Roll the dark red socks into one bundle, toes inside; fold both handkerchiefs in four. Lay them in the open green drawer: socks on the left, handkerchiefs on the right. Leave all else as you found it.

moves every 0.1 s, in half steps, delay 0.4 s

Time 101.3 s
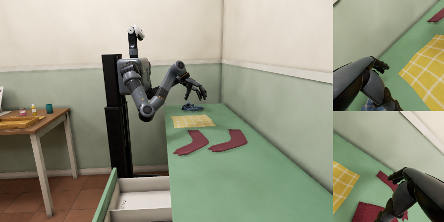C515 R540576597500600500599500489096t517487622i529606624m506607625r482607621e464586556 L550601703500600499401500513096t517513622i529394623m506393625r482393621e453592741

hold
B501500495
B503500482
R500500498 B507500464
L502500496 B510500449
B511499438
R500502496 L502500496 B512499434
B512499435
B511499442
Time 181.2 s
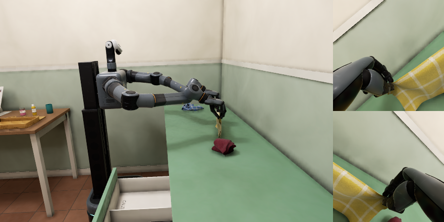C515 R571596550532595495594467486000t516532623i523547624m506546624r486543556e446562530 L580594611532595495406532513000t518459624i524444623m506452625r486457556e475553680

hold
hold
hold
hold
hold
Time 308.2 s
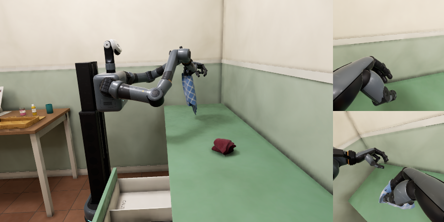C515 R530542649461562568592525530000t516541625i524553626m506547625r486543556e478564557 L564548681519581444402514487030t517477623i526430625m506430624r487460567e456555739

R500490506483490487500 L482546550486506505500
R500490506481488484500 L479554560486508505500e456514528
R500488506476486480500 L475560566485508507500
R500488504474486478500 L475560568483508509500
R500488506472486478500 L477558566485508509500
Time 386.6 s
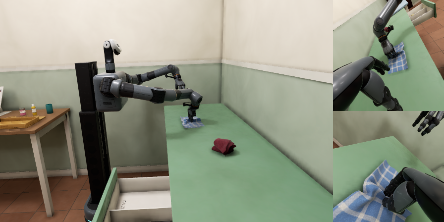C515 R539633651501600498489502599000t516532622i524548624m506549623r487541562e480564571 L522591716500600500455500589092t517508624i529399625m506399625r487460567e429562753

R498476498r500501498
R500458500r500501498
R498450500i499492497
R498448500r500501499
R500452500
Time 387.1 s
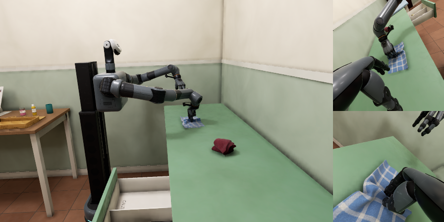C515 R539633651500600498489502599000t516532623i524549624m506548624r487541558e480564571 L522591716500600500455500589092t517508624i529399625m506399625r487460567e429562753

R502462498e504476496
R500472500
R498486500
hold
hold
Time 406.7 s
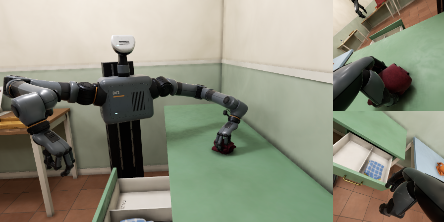C515 R400593411475597506594525477044t517517624i526577625m506577625r487540566e334532480 L569628520501600500578499562046t517484624i527420625m506423625r487460567e549569610

Lt501494499i499506499m500505499r500500499
Lt501486497i499508498m500508498r500500497
Lt502480495i499511498m500510497
Lt501485496r500500497
Lt500494499i500504500m500505499r500500497
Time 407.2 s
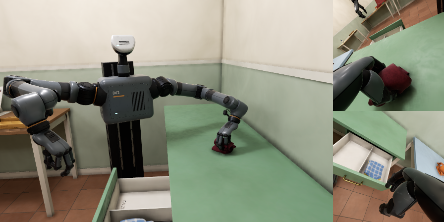C515 R400593411475597506594525477044t517517624i526577625m506577625r487540566e334532480 L569627520501600500578499562029t517477623i526431625m506431624r487460566e549569610

Lt500498500m500503500
Lt500499500i500502500r500500497
Lt500499500m500503500
L500490500t500500501m500502500r500499498
L500470500i500501500r500499500
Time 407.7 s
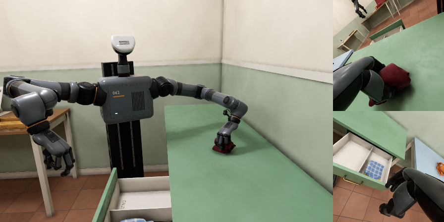C515 R400593411475597506594525477044t517517624i526577625m506577625r487540566e334532480 L569627520501600500578499562014t517468622i525437624m506437624r487460562e549569610

L500448500t500499500i500501500r500500502
L500430500i500502500m500502500r500500503
L498416498r500500503e504476502
L494410497r500500503e506476498
L479418486500502502500e509474491
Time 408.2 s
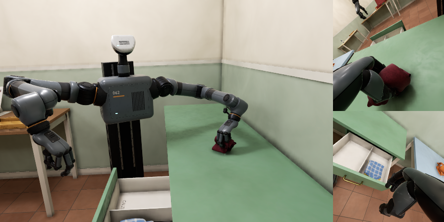C515 R400593411475597506594525477044t517517624i526577625m506577625r487540566e334532480 L569623520501600500578500562018t517471624i525437625m506437625r487459560e549568610

L457430469500506502500
L436452455500510500500t500498500r500500501
L421478444500510500500
L413494439500510502500e521464462
L413500437500512502500r500501501
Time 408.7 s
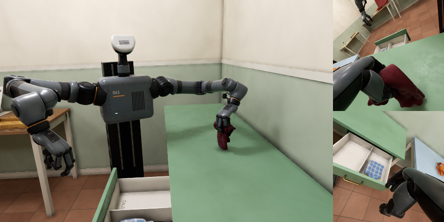C515 R400593411475597506594525477044t517517624i526577625m506577625r487540566e334531480 L565601518500600500579500561018t517472624i525438625m506438625r487459564e550562610

L413500439498512502500m500502499
L413498439498510502500
L413498439498510500500
L413498437496510500500
L412500435496512502500
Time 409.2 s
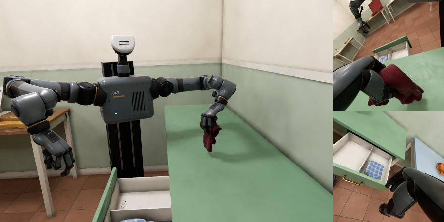C515 R400593411475597506594525477044t517517624i526577625m506577625r487540566e334532481 L543596502500600501585499552018t517472624i525438625m506438625r487460565e556552600

L412500435498512502500
L409500439498510502500
L405502444498510502500
L404504450498514498500
L400508458498520494500
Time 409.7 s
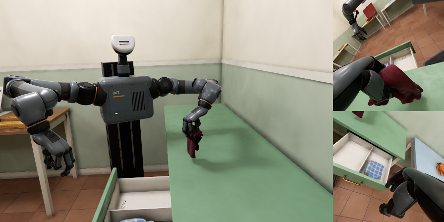C515 R400593411475597506594526477044t517517624i526577625m506577625r487540566e334532480 L519595485500600501590500543018t517472624i525438625m506438625r487460565e561556581

L395512464499522492500
L393516473501522490500
L394516477501524490500
L396516478501524490500
L404514482499520490500
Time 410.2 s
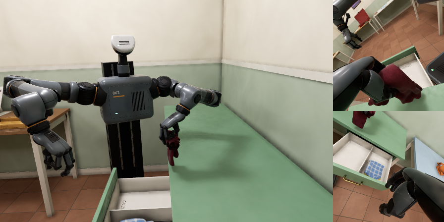C515 R400593411475597506594526477044t517517624i526577625m506577625r487540566e334532481 L493597471503600501596497529018t517472624i525438625m506438625r487460565e559568553

L418512485499518492500
L435510489500514494500
L455508492500510496500
L474504496500506498500
L490500499
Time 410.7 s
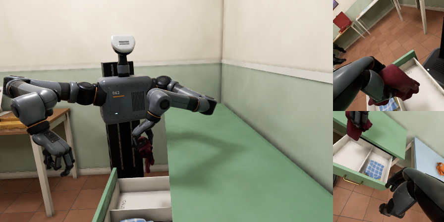C515 R400593411475597506594526477044t517517624i526577625m506577625r487540566e334532481 L466601465514599501599486509017t517472624i525438625m506438625r487460565e546571527

hold
hold
hold
hold
hold
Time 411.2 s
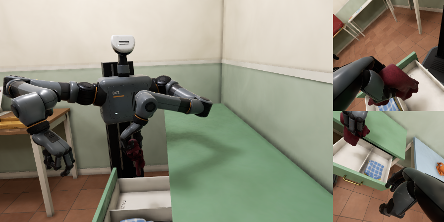C515 R400593411475597506594525477044t517517624i526577625m506577625r487540566e334532481 L457603463517598501598483502017t517472624i525438625m506438625r487460565e538571518

hold
hold
hold
hold
L498516498
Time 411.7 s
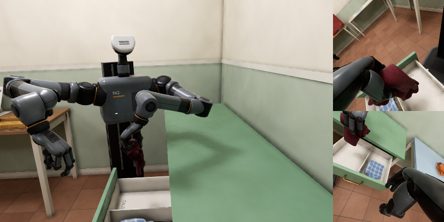C515 R400593411475597506594525477044t517517624i526577625m506577625r487540566e334532480 L457603463517599501599483502017t517472624i525438625m506438625r487460565e538571518

L496534498
L494552498
L494564498
L492580499
L492590497
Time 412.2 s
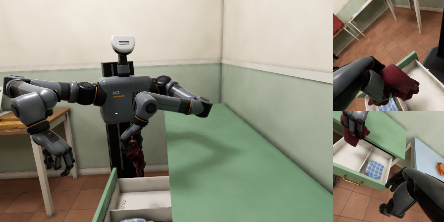C515 R400593411475597506594525477044t517517624i526577625m506577625r487540566e334532480 L457605463517599501599483502017t517472624i525438625m506438625r487460565e538572518

L492594497
L490596499
L492592499
L494590500
L500584504e489524511
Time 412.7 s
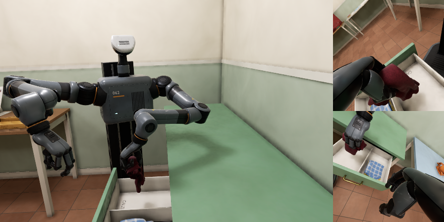C515 R400593411475597506594525477044t517517624i526577625m506577625r487540566e334532481 L455626462517598501598483502017t517472624i525438625m506438625r487460565e536580520

L507578507
L515568511
L521556516
L530544518
L534540519
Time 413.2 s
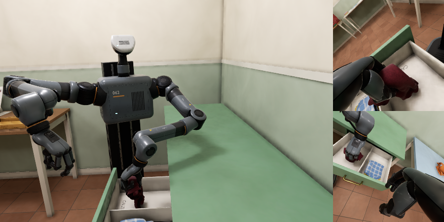C515 R400593411475597506594525477044t517517624i526577625m506577625r487540566e334531481 L454651462517598501598483502017t517472624i525438625m506438625r487460565e531589523

L532530517
L523522514
L513512507t500504500i500495501m500495501r500500501
Lt500514500i502484501m500483501
Lt500520500i502480500m500480500
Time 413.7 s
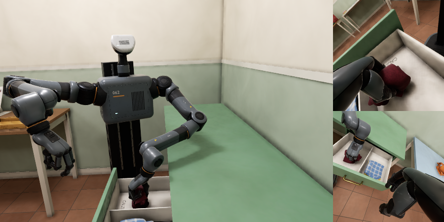C515 R400593411475597506594525477044t517517624i526577625m506577625r487540566e334531480 L461665467517599501598483502017t517472624i525438625m506438625r487460565e533593529

Lt500517499i502482499m500481499
Li501489499
hold
Lt500501500
hold
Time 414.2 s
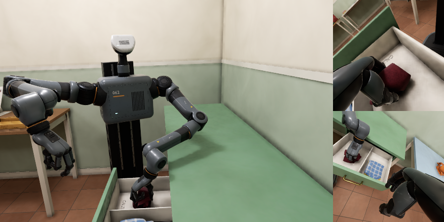C515 R400593411475597506594525477044t517517624i526577625m506577625r487540566e334531480 L463668468517599500598483502050t517487624i526421626m506421625r487460566e535594531

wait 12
L500496500
L500480500
L500462500
L500444500
L502432500t500503500i500497500m500497500
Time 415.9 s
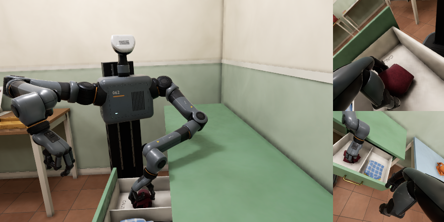C515 R400593411475597506594525477044t517517624i526577625m506577625r487540566e334531480 L463667468517599500598483502064t517494624i527413625m506413625r487460566e535594531

L500424498t500508500i501492500m500492500
L500420496
L497412490
L497404488
L497402486
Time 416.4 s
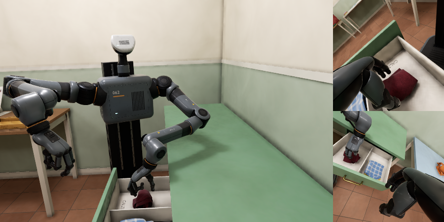C515 R400593411475597506594525477044t517517624i526577625m506577625r487540566e334531480 L463654468517599500598483502067t517495624i527411625m506411625r487460566e538590531

L497400486
L495400486e502454472
L495402486
L497404486
L497410488
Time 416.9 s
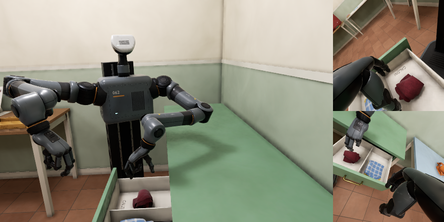C515 R400593411475597506594525477044t517517624i526577625m506577625r487540566e334531480 L462628465517599500599483502080t517502624i528405625m506405625r487460566e541581527

L497422490
L497436492
L498454494
L500470496
L500484498
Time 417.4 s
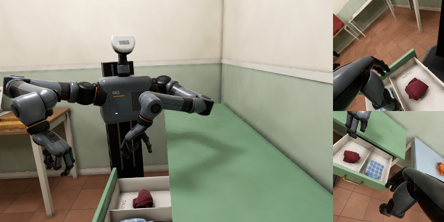C515 R400593411475597506594525477044t517517624i526577625m506577625r487540566e334531480 L461602462517599500599483502080t517502624i528405625m506405625r487460566e541570520

hold
hold
hold
hold
hold
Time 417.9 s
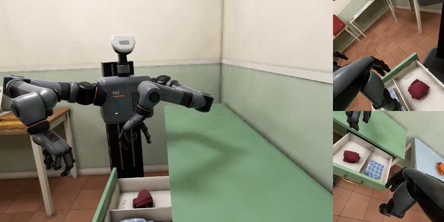C515 R400593411475597506594525477044t517517624i526577625m506577625r487540566e334531480 L461593461517599501599483502080t517502624i528405625m506405625r487460566e539565517

hold
hold
hold
hold
hold
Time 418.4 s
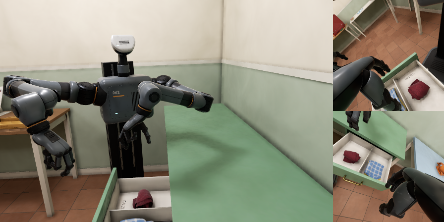C515 R400593411475597506594525477044t517517624i526577625m506577625r487540566e334531480 L461593461517599501599483502080t517502624i528405625m506405625r487460566e539565517

hold
hold
hold
hold
hold
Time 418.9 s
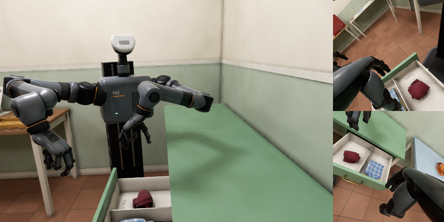C515 R400593411475597506594525477044t517517624i526577625m506577625r487540566e334531480 L461593461517599501599483502080t517502624i528405625m506405625r487460566e539565517

done
